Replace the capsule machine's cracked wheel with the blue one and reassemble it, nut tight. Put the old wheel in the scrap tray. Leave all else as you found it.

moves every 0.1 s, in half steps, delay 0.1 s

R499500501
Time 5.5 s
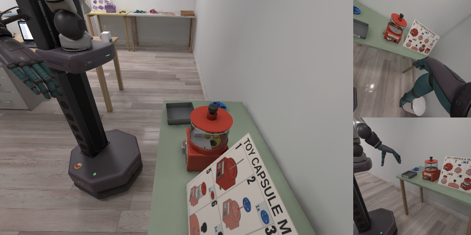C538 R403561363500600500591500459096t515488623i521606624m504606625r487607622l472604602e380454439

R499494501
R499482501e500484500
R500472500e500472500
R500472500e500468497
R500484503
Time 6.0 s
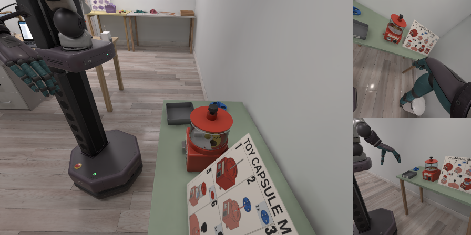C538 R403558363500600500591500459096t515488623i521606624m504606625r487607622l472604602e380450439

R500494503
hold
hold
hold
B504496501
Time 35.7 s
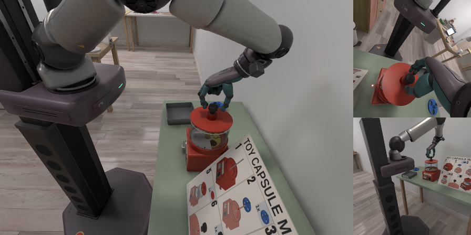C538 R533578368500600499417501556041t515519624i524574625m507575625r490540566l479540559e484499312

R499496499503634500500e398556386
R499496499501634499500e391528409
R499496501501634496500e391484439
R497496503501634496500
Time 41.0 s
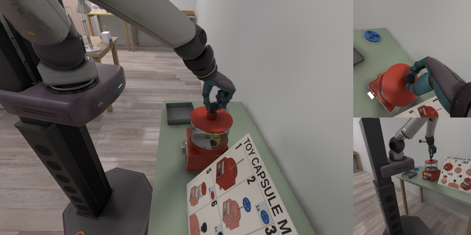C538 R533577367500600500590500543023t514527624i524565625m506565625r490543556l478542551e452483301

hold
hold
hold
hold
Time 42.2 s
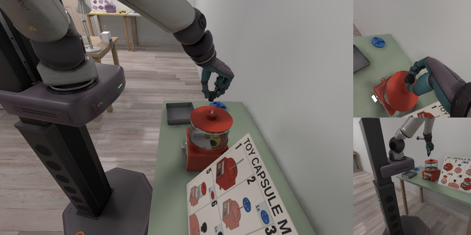C538 R530571379500600500593500537023t514527624i524565625m506565625r490543556l478542551e455473311

R480546598500536497500e607512560
R480560595501536499500e624540556
R483578586501534499500e634564557
R483590576501530499500e633580561
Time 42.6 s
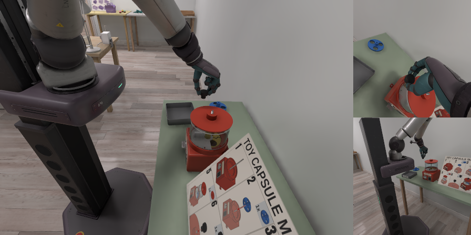C538 R527582396500600500599500516023t514527624i524565625m506565625r490543556l478542551e476478321

R487602563501524499500e623594561
R487608550500518500500e607602560
R490614539500514500500e591606557
R492616530500512500500e577608552
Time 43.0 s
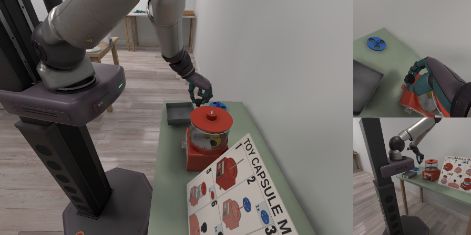C538 R525601406500600500600500504023t514527624i524565625m506565625r490543556l478542551e496496332

R491618522e562610544
R494618516500506500500e550610537
R495612509e537602530
R496602504e526594525
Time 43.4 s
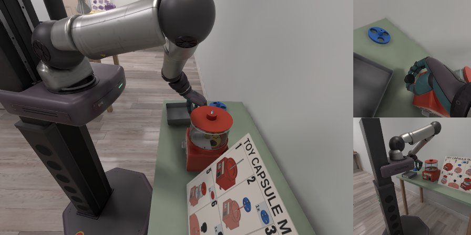C538 R525623410500600500600500499023t514527624i524565625m506565625r490543556l478542551e506515339

R497580500500502497500
R497556500
R499530499
R499514499500500500500
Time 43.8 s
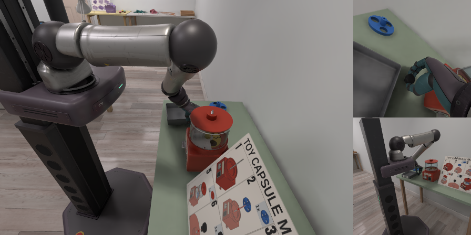C538 R525635410501600500600499498023t514527624i524565625m506565625r490543556l478542551e508526342

R499502499
hold
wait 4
R497496497
hold
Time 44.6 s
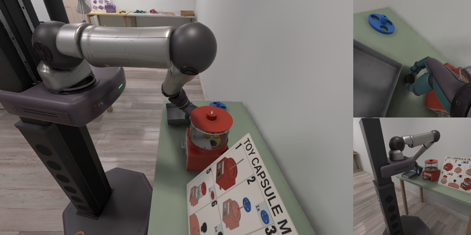C538 R525635410501600500600499499023t514527624i524565625m506565625r490543556l478542551e508526342

hold
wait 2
R499502499
R499506499
R499510499
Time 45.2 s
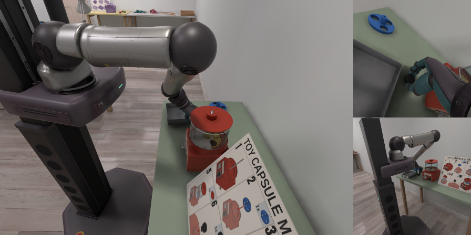C538 R525635410501600500600499498023t514527624i524565625m506565625r490543556l478542551e508526342

R499510499
R499510499
R499498499
hold
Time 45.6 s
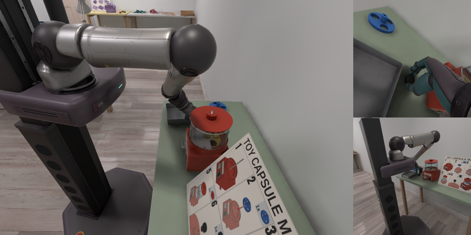C538 R525636410501600500600499498023t514527624i524565625m506565625r490543556l478542551e508527342

hold
hold
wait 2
Rt504520494i499490497m500492496
Rt501508498i499496499m500496499
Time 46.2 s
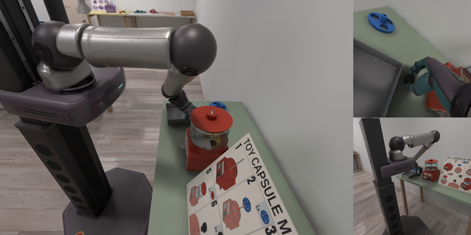C538 R525636410501600500600499498023t514527624i524565625m506565625r490543556l478542551e508527342

Rt500499500i500501500m500501500
Rt499497500i500503500m500503500
Rt500496500i500505500m500505500
Rt500489500i500512500m500512500r500499504l500499503
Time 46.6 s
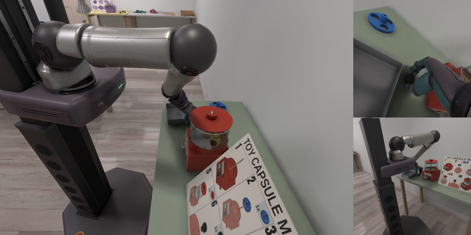C538 R525636410501600500600499498029t514524624i524568625m506568625r490543556l478542551e508527342

Rt501491500i500510500
Rt501494500i500506500m500507500r500498507l501498506
hold
Rr500500503l500500503
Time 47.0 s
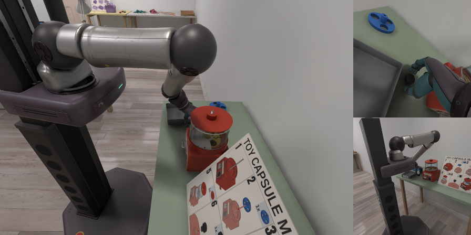C538 R525636410501600500600499498047t515516624i524578625m506578625r490541562l479539556e508527342

R497498500r500500502l500500502
R497482500r500500502l500500502
R497462500i500501500r500499503
R499430499500504500500
R498404496500508500500l500500501e483426483
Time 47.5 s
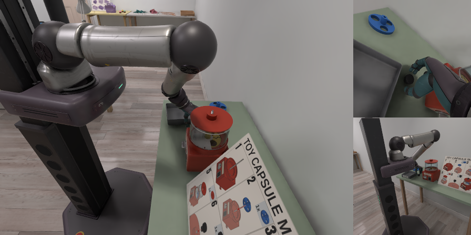C538 R524632410501600500600499498047t515516624i524578625m506578625r490540566l479539559e508522342

R499386492500512500500e475412477
R500376484500514500500e466406472
R502374480500518500500e459402474
R503374473500520500500e450402469
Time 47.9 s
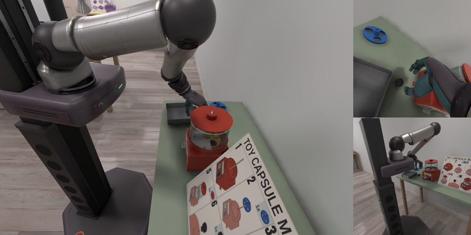C538 R525612409501600500600499491047t515516624i524579625m506578625r490540566l478539560e502505337

R505378461500524500500e441406467
R506382451500526500500e434410460
R509388439500530500500e427418456
R511396427501532501500e421428454
